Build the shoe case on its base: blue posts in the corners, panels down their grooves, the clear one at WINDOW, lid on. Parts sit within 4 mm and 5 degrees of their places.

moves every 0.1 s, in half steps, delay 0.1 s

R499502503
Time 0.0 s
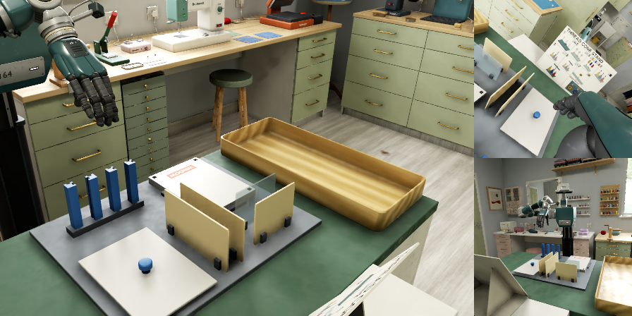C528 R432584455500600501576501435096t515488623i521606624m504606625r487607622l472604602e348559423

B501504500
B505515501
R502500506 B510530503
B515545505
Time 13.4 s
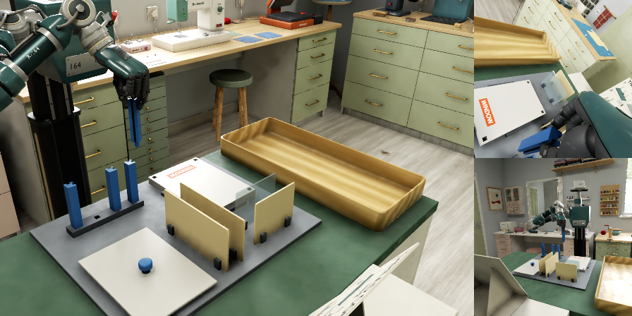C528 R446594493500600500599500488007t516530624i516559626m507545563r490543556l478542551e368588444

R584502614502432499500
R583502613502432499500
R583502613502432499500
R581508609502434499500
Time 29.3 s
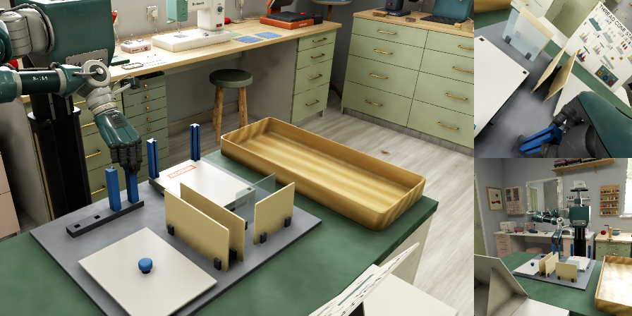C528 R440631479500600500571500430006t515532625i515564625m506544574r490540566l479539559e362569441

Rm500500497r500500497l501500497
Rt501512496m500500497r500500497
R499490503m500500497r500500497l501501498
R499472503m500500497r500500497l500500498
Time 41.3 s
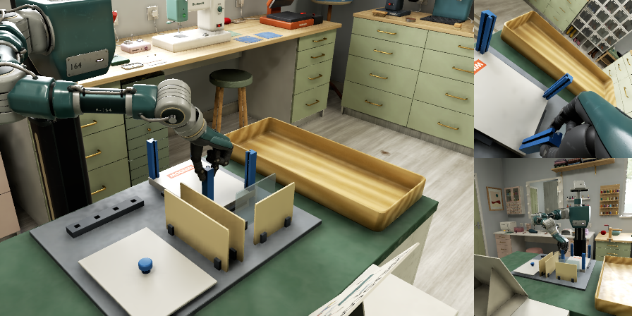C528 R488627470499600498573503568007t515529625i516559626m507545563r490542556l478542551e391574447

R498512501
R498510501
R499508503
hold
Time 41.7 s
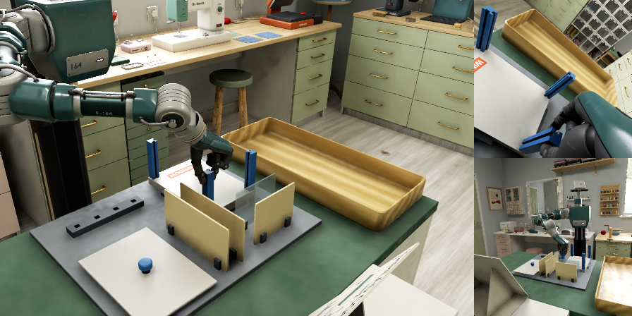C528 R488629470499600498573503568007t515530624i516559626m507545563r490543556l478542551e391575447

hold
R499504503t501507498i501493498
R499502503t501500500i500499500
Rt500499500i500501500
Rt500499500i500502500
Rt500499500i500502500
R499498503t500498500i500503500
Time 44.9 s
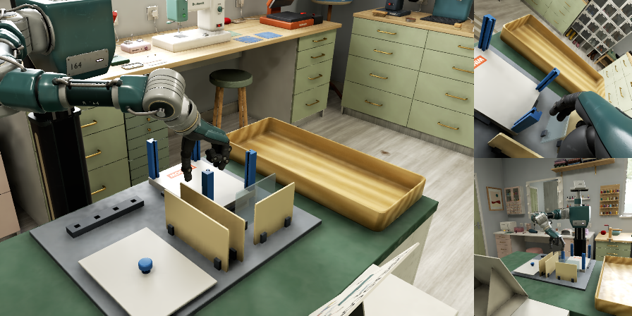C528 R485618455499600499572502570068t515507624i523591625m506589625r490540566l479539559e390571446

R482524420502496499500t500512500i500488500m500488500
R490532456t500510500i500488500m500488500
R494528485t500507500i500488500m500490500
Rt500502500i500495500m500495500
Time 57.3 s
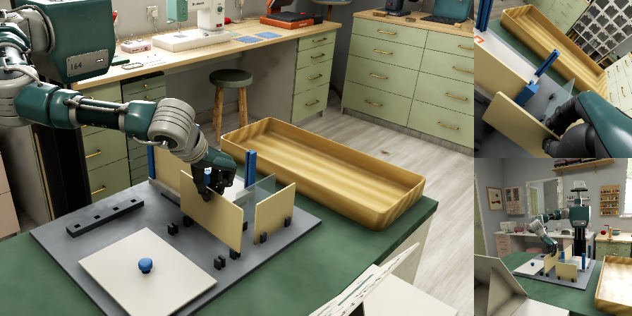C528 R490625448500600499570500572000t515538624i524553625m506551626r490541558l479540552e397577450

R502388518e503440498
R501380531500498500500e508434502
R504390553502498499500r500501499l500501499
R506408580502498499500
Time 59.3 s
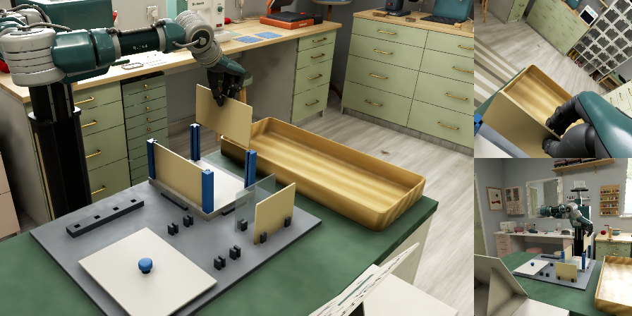C528 R494600514502600504566496575000t515538624i524553625m506551626r490542556l478542551e406559455

R498508504499498496500t500514495m500491495r500501500
R495512503
R498512504499500496500
R498514504501500497500
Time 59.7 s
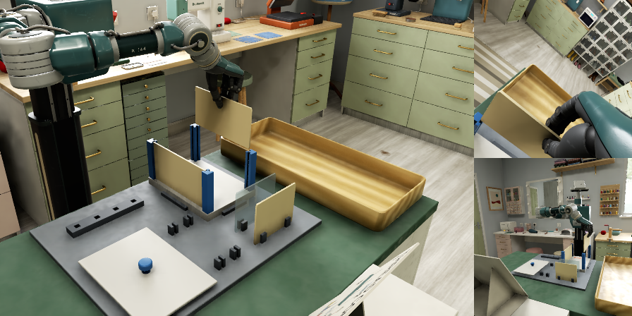C528 R494601514504600504565494576000t515538624i524553625m507551626r490543556l478542551e406560455

R498514504
R499514503
R499512503
R501512504
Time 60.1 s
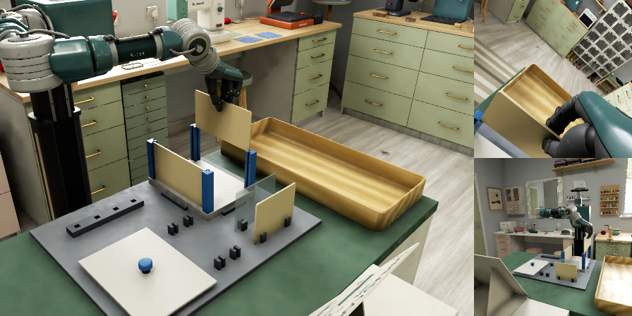C528 R494603514505600504565493576000t515538624i524553625m508551626r490543556l478542551e405562454

hold
hold
hold
R499518503
R499538503
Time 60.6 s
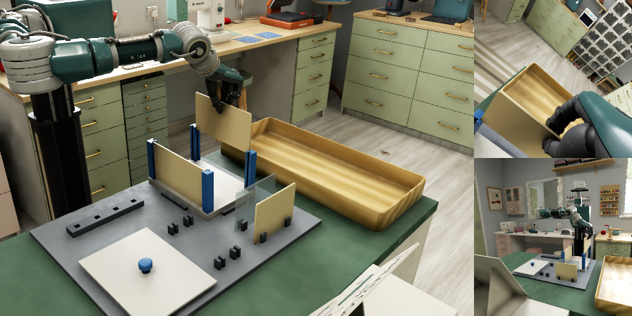C528 R494605515505600504565493576000t515538624i524553625m508551626r490543556l478542551e405563454

R498560501
R498566501e499522498
R499568503i499495498
R499566503
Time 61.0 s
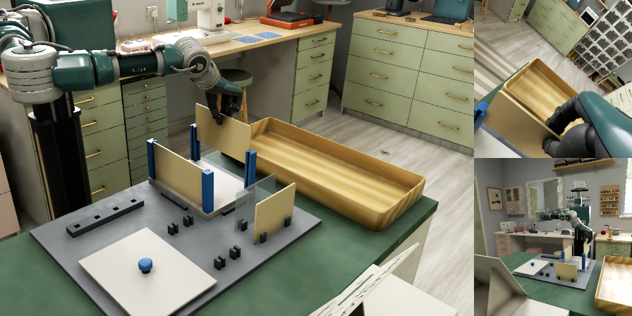C528 R494614514505600504565493576000t515538624i524553625m508551626r490543556l478542551e405568454

R499562503
R499556503499500498500
R501540502
R499524503
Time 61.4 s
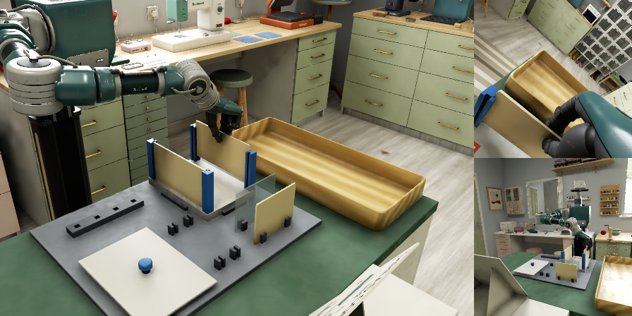C528 R494626514505600504565493576000t515538624i524553625m508551626r490543556l478542551e405574454

R499512503
hold
hold
Rt500511496i499497499m498493496
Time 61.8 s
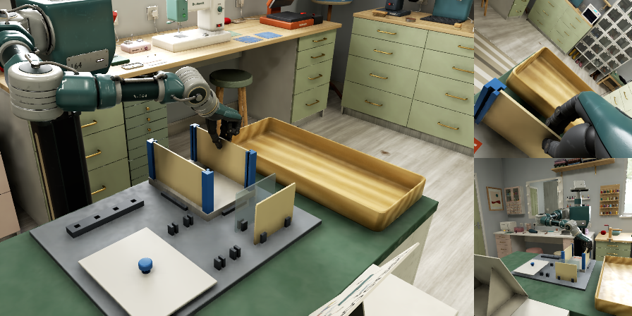C528 R494630514506600504565493576000t515538624i524553625m508551626r490543556l478542551e405576454

R499500503t500504499i500499500m499498499
Rt500499500i500501500m500501500
R499500503t500499500i500501500m501501500
Rt500498500i500502500m501502500
R499496503t500498500i500502500m500502500
R499480503t500495500i500506500m500507500r500499501l500499501
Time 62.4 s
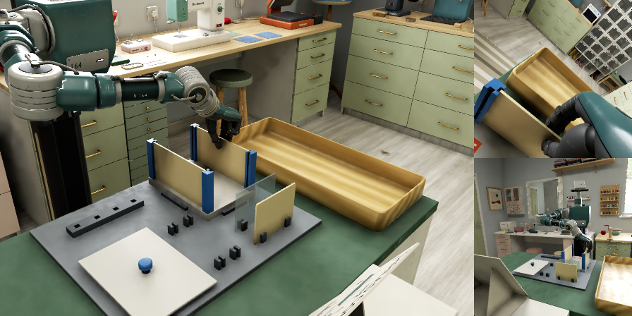C528 R494629514506600504565493576003t515536624i524555625m508553626r490543556l478542551e405576454

R502462499500502500500t500489500i500511500m500514499r500498504
R512450485500514500500i500512500m499513499l501498505e497456495
R521450467498530501500t500494500r500499507l501499503e497448495
R532464444499548503500l501499506e495448496
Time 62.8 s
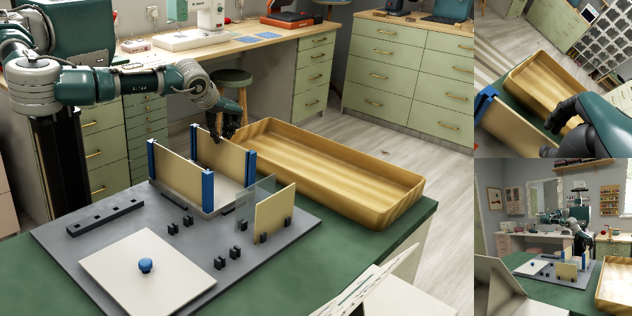C528 R495623513506600504567493574024t515526624i524565625m507566625r490541559l478541553e405572454

R540482427499562503500r500500504
R547494415499570503500l500499504
R548498417499570503500r500500502
R547502420499570503500
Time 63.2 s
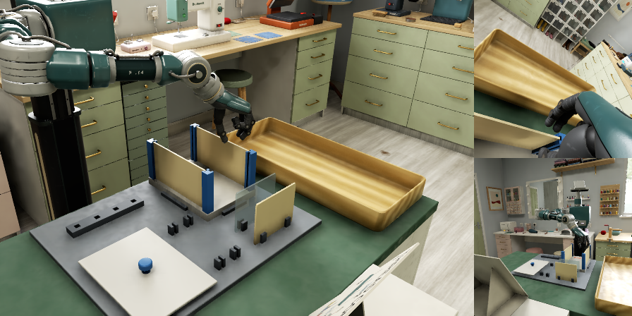C528 R502618499505600501590495542030t515524624i524569625m507569625r490541565l479539559e404563453

R546502418499570503500
R548502417499570503500e533478524
R547502415499572503500e539480529
R546502418498572501500e545486535
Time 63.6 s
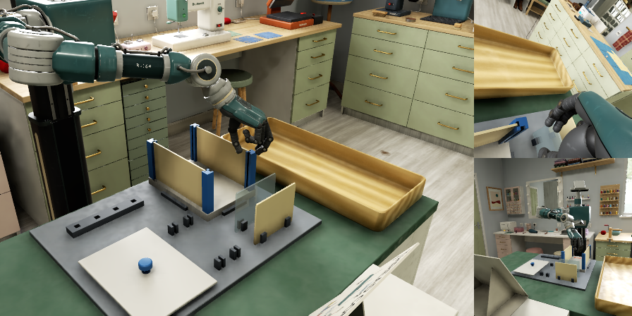C528 R512618482502600500600498496030t515524624i524569625m507569625r490540566l479539560e408559456

R546502418499570503500e550498541
R546510418499568503500e562506552
R543516425501566502500
R530528448500548500500
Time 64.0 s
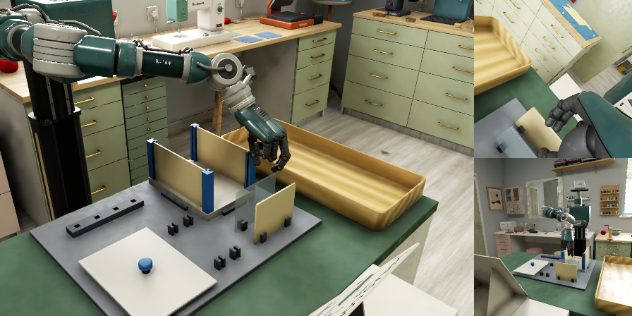C528 R522618465500600500586500450030t515524624i524569625m507569625r490540566l479539560e418558464

R516532470500530500500
R505526489
R502510499498504501500
hold
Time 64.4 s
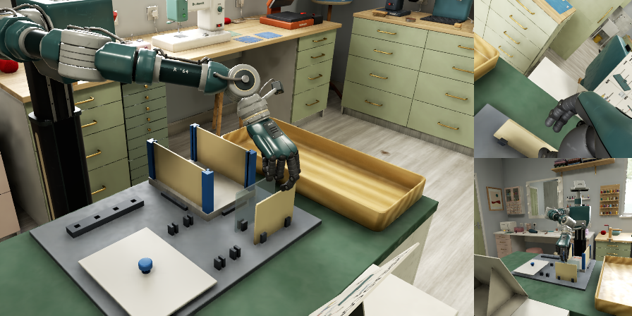C528 R526623457500600500571500430030t515524624i524569625m507569625r490540566l479539560e425563471

R498502504
hold
R498510504t500505500i500496500m500496500
R498524504
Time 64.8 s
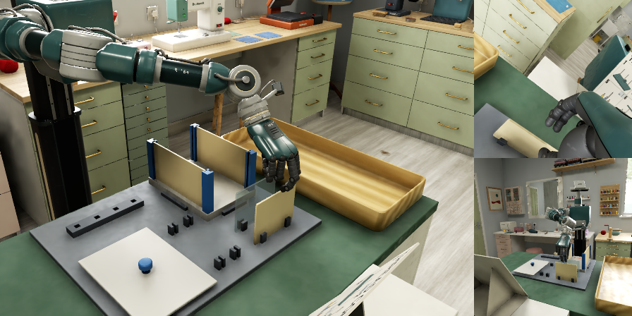C528 R526623456500600500571500430030t515524624i524569625m507569625r490540566l479539560e425563471

R497538502t500505500i500496500m500496500
R497542502t500504500i500496500m500496500
R498540504t500504500i500496500m500496500
R499536506t500504500i500495500m500496500
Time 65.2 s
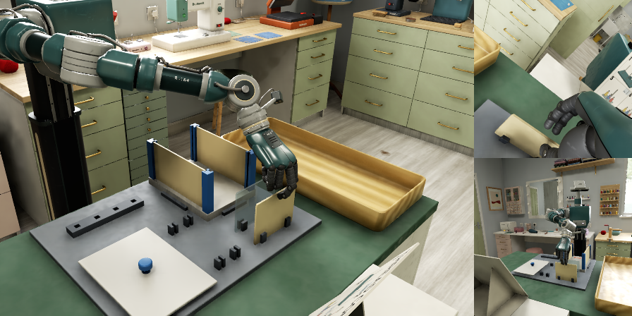C528 R526629456500600500571500430019t515530624i524564625m507564625r490540566l479539560e425566471

R499526503t499504500i500495500m500496500
Rt499504500i500495500m500496500
Rt500504500i499495500m500495500
Rt500504500i499495500m500495500
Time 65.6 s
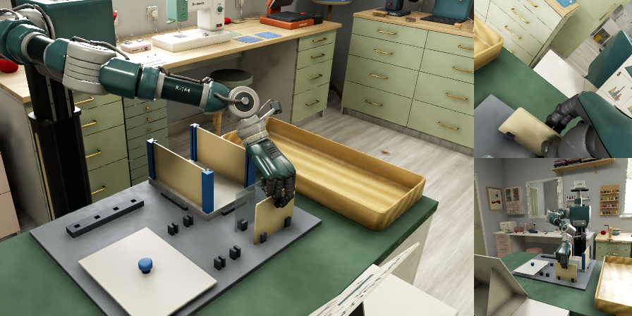C528 R526635456500600500571500430008t515535624i524558625m507559625r490540566l479539560e426570472

Rt500504500i500495500m500495500
Rt500501500i500498500m500495500
Rt500504498i500498499m500499499r500500499
Rt501510496i499496498m499498498r500500497l500501498
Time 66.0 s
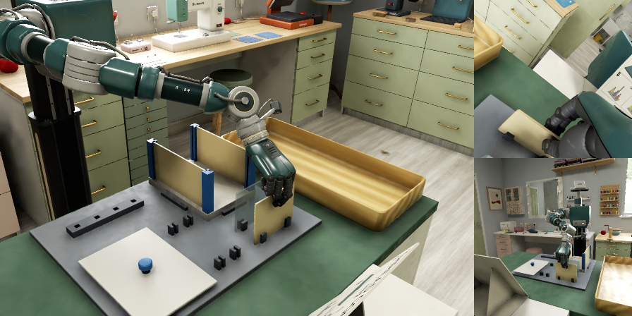C528 R526635456500600500571500430002t515537625i524554626m507553626r490540566l479539560e426570472

Rt502516494i498494497m499496497l501500497
Rm499495497r500500497l501501497
Ri498493497m500494497r500500497l501501497
hold
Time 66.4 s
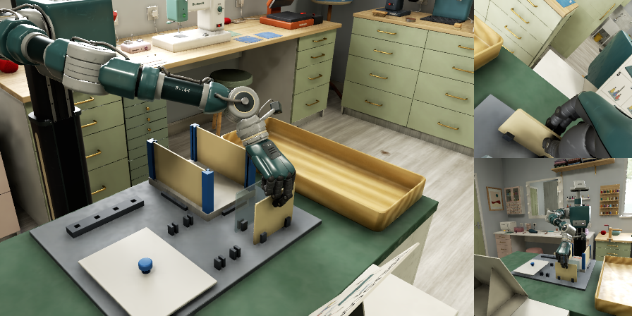C528 R526635456500600500571500430000t515539624i523554625m506554625r491540563l479539557e426570472

Rr500500497l500500498
R499498503
R499482503t501513496r499500497l500500498
R498464504
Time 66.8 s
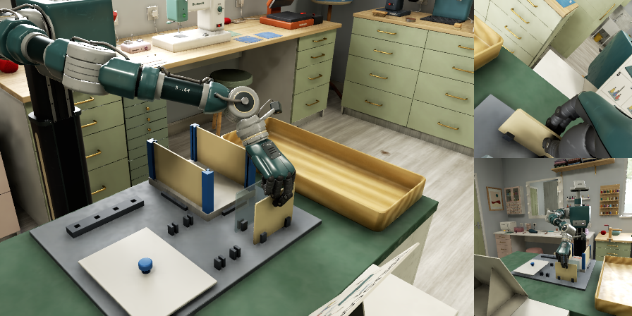C528 R526635456500600500571500430000t515539624i523554625m507554625r491540560l479540554e426570472

R498446504r500501498l500501498e496464498
R498436504e494458499
R496414508e493450497
R489396512t502513495r499501499l500501499e486442493
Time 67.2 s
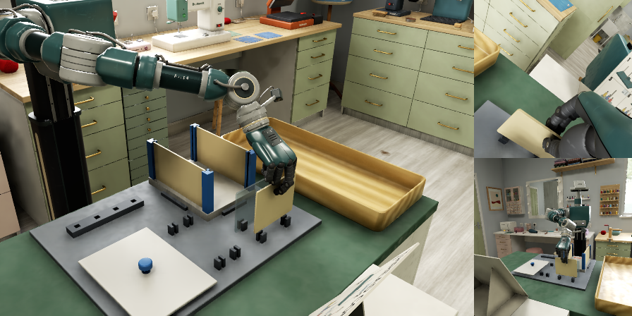C528 R526625456500600500572500430000t515539624i523554625m507554625r490541557l479541552e425564471

R473390528501500497500e470428481
R455398547
R433430569499500498500r500501499
R420458585496500498500
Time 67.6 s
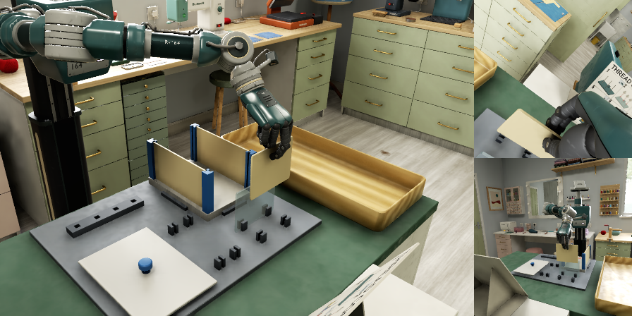C528 R521605461501600500572499430000t515539624i523554625m507554625r490542556l478542551e419551467

R412480591496500498500e449452474
R417486588498500497500e457456483
R438502566
R463514542
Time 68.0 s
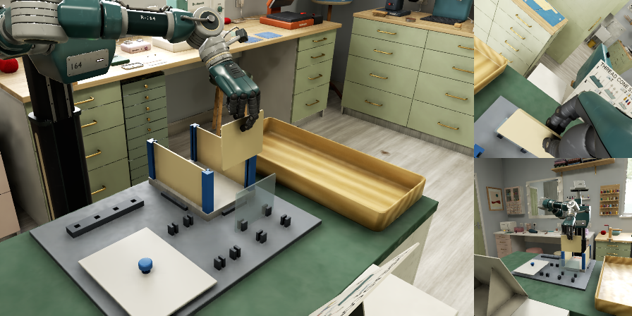C528 R505598477504600497571495430000t515539624i523554625m507554625r490543556l478542551e409541461

R485516520
R496510508
hold
hold
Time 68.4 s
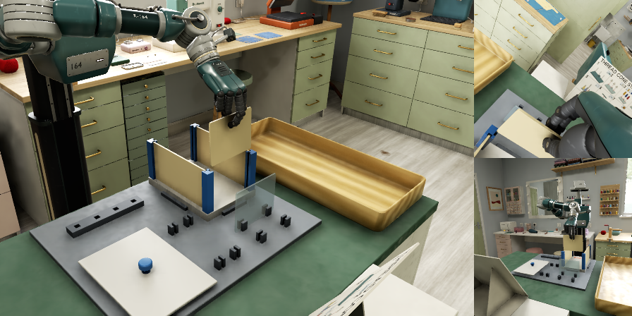C528 R500600482504600497571496430000t515539624i523554625m507554625r490543556l478542551e407541460

hold
R499504503
R499508503499500503500
R499512503499502503500
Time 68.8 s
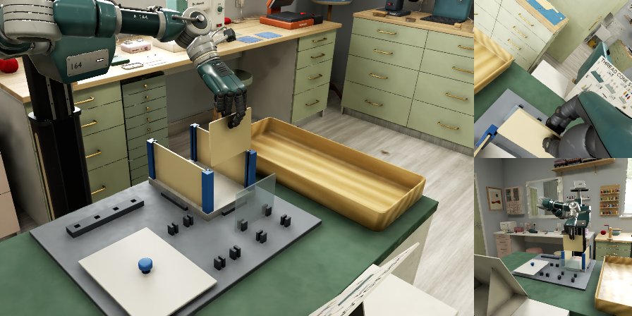C528 R500600482503600498571496430000t515539624i523554625m507554625r490543556l478542551e407541460

R501512504499502503500
R499514503
R499514503
R499514503
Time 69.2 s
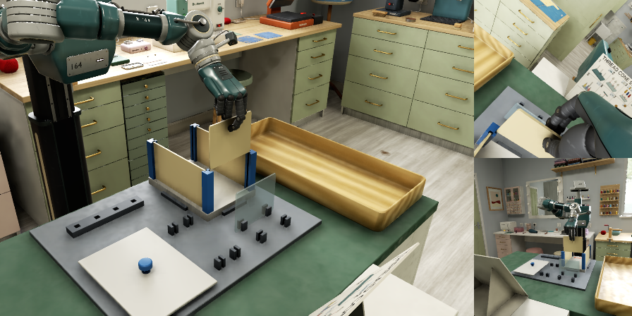C528 R500602482502600497571497429000t515539624i523554625m507554625r490543556l478542551e408542461

R499512503
R499510503
R499506503
hold
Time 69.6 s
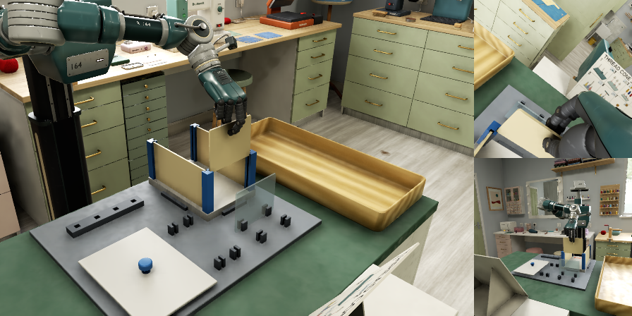C528 R500605482502600497571497429000t515539624i523554625m507554625r490543556l478542551e409543460

hold
R499520503
R499540503e504512499
R499560503e510520500
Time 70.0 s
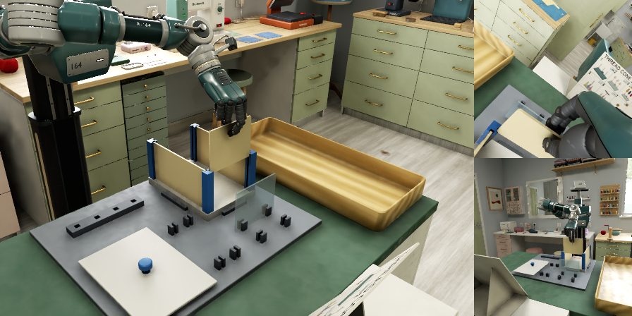C528 R500606482502600497571497429000t515539624i523554625m507554625r490543556l478542551e409544460

R501562504e510522500
R499568506
R501568504500500500500
R499564503
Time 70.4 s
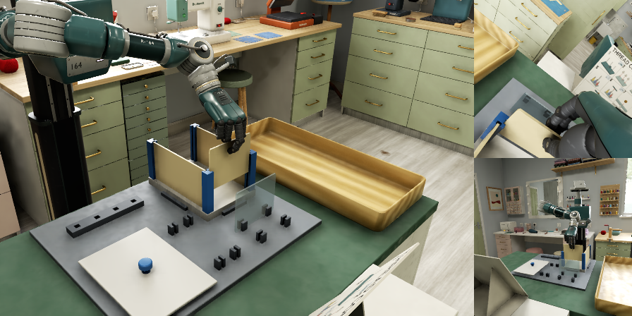C528 R500618482502600498571497429000t515539624i523554625m507554625r490543556l478542551e411549460

R499554503
R498538501
R499524503
R499512503
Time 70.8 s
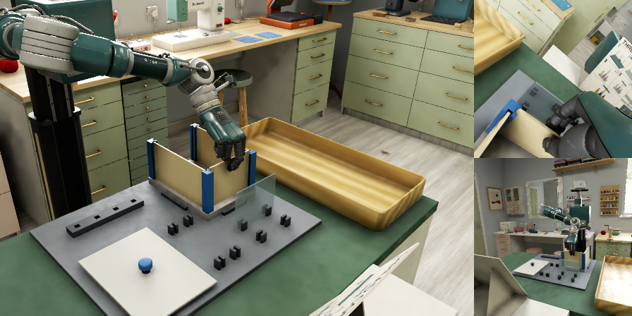C528 R500629482501600498571497429000t515539624i523554625m507554625r490543556l478542551e413556460

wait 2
R499500503t501509497i499495498m499495498
Rt500503499i500498499m500498499
Rt500499500i500501500m500501500
Rt500499500i500501500
R499500503t500499500i500502500m500502500
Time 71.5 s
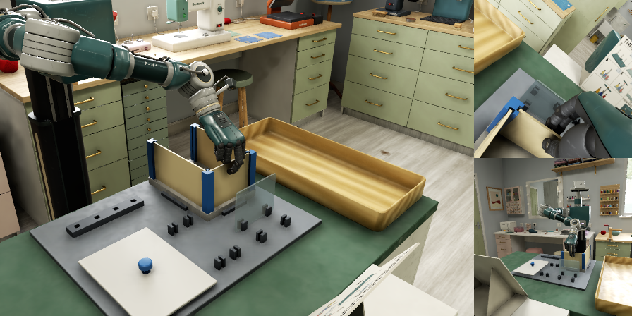C528 R500630482501600498571497429002t515538624i524555625m507555625r490543556l478542551e413556460

R499496503t500498500i500502500m500503500
R499478503t500494500i500506500m500506500r500499501l500499501e496478501
R503458501t500489500i500511500m500511500r500497503l500500503e494468502
R518446483501500502500t500490500i500511500m500510500r500498506l500499504e496464505
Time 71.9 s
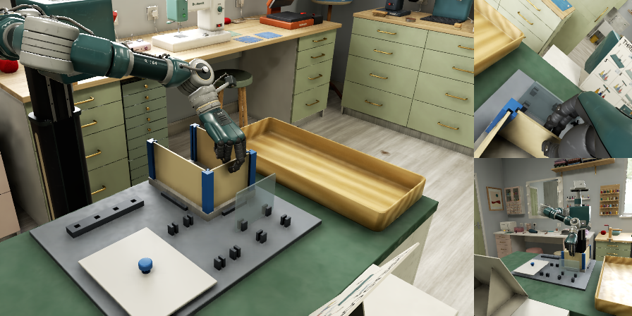C528 R500627482502600498571497429011t515534624i524559625m507560625r490542557l478541552e412555460

R538448463l501497504
R562470439502500503500r500500503l501498504
R574498428504498502500r500500502l501499504
R560524443r500500502
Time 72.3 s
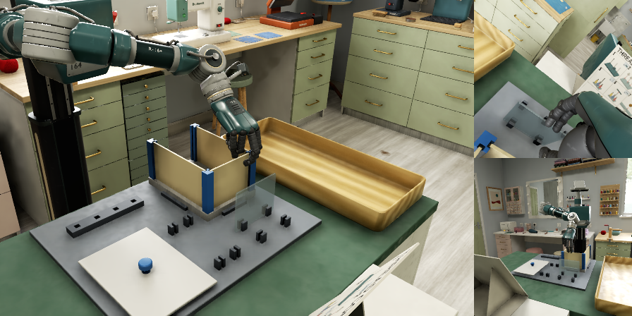C528 R509619473500600499571500429028t515526624i524569625m507568625r490540562l479539557e413552462

R534534468r500500502
R510526493r500500502l500500501
R501512502r500500502
hold
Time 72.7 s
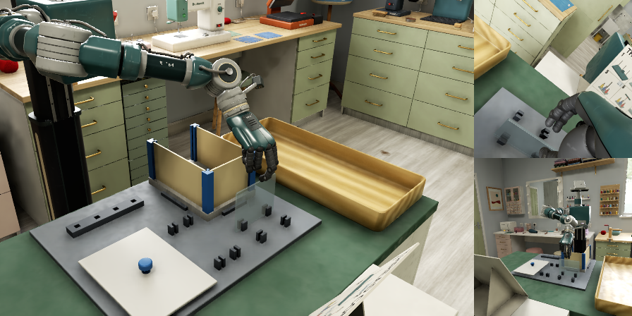C528 R515624467500600501571501430028t515525624i524569625m507568625r490540565l479539559e417558464

hold
hold
R499516503t500505500i500495500m499495500
R499530503498502501500e507504507
R499542503i500495500m500495500
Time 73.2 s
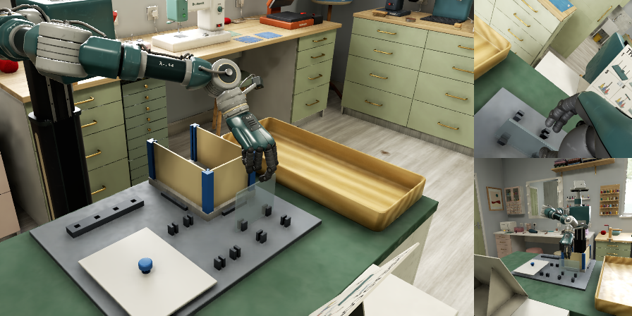C528 R515624467500600500571500430026t515526624i524568625m507567625r490540566l479539560e418558464

R502542503t500504500i500495500m500495500
R499540503i500495500m500495500
R499532503t500504500i500495500m500495500
R499518503t500504500i500495500m500495500
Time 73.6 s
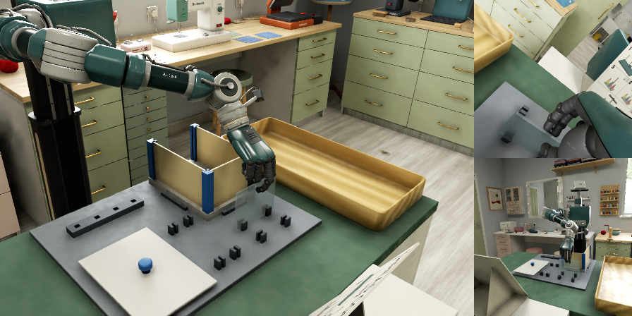C528 R516633467499600500571500429014t515532624i524561625m506560625r490540566l479539560e419562465

Rt500504500i500495500m500495500
Rt500504500i500495500m500495500
Rt500504500i500494500m500495500
Rt500502500
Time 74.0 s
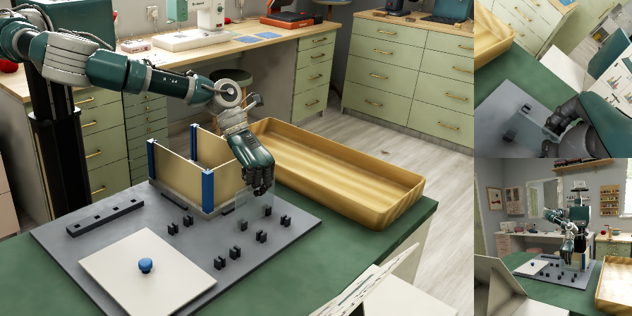C528 R516635467499600500571500429003t515536624i524555626m506554625r490540566l479539560e420563465

Rt501505498i499498498m500498498
Rt501511496i498497497m500497497r500500497l500500498
Rt502515494i498495497m499495496l501500497
Rt501513495r500500497
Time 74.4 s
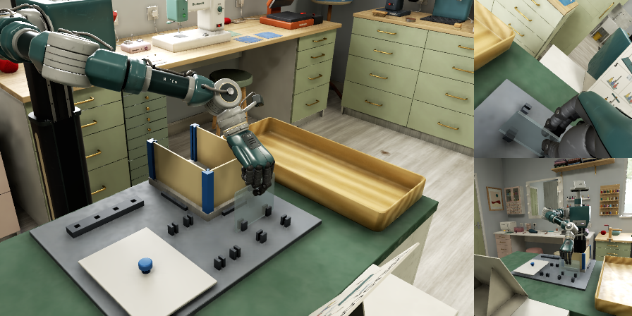C528 R516635467499600500571500429000t515537624i524553625m506553625r490540565l478539559e420563465

Ri499493498m499494497r500500497l501501497
Rr500500497
Rr500500497l500500498
Rr500501497l500500498
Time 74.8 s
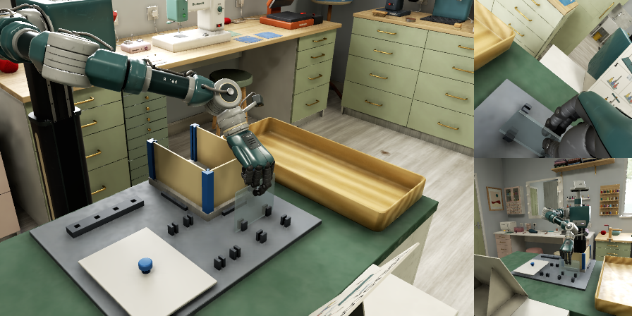C528 R516635467499600500571500429000t515538624i524553625m506553625r490540561l479540555e420563465

R499490503
R499472503r500501498l500501498
R499454503
R498440504
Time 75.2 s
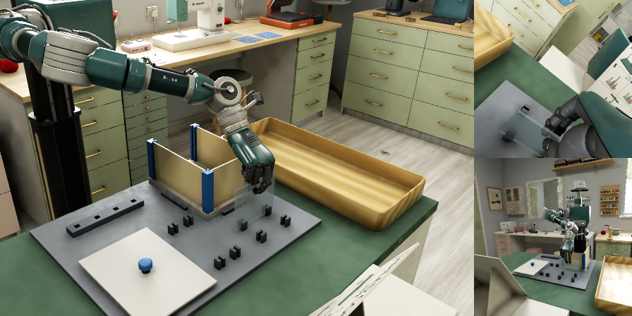C528 R516633467499600500571500429000t515538624i524553625m506553625r490541558l479540553e419562465

R496424505r500501499l500501499e489454498
R492402510e487442499
R483384518e480430499
R469380533r499501499e471428496
